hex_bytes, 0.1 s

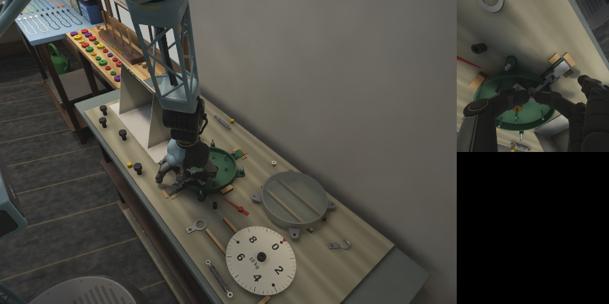R -103 674 600, -2 98 18, -98 -6 19, 7, tips 0 -18 158, 30 95 176, 0 12 160, -30 103 173. Camera 722, 1 69 72, 100 -1 0

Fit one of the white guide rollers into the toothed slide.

800800800800800800FFF800800800800800800800800800800800800
